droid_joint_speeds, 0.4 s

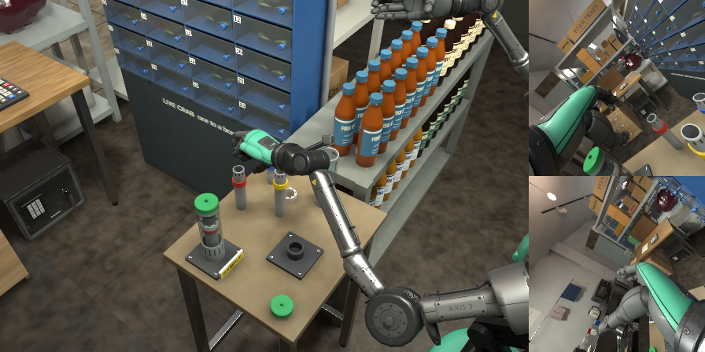R joints 74 34 -29 94 -87 46 -101, 575 -45 574, -8 99 12, 99 9 -6, 96, tips 15 -12 123, 21 106 124, 4 106 125, -13 107 122, -28 104 102. L joints 53 34 -25 87 19 -53 22, 725 282 256, 54 8 -84, -84 3 -54, 51, tips 15 -14 124, 24 -80 126, 7 -80 125, -10 -40 66, -21 -39 60. Torso joints 245. Camera 102 839 996, 51 -51 -69, -71 -70 -2

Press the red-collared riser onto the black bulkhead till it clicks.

[0.00, 0.00, 0.00, 0.00, 0.00, 0.00, 0.00, 0.00, 0.000, 0.000, 0.000, 0.000, 0.000, 0.000, 0.000, 0.000, 0.000, 0.000, 0.000, 0.000, 0.000, 0.000, 0.000, 0.56, -0.34, -0.38, -1.06, 0.42, 0.08, -0.87, 0.47, 0.000, 0.000, 0.000, 0.000, 0.000, 0.000, 0.000, 0.000, 0.000, 0.000, 0.000, 0.000, 0.000, 0.000, 0.000, 0.000]
